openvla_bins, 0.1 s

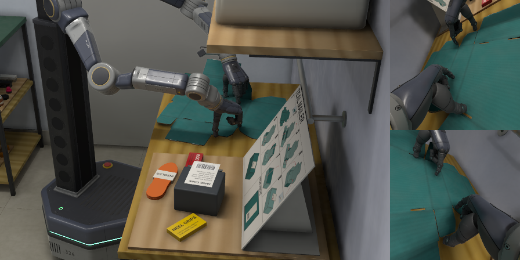R 113 -6 1928, 8 84 54, 84 -35 41, 57, tips 15 -4 124, 15 92 125, 6 44 74, -10 41 66, -22 39 59. L 137 -113 2115, -1 87 50, -45 -45 77, 53, tips 16 -1 125, 15 -93 126, 6 -43 74, -10 -41 66, -22 -39 59. Base. Camera 985, 1 -86 -50

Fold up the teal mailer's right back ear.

128 128 128 128 128 128 171 128 129 128 128 128 128 128 128 128 128 128 128 128 128 128 128 128 128 128 128 128 135 127 127 128 128 128 128 128 128 128 128 128 128 128 128 128 128 128 128
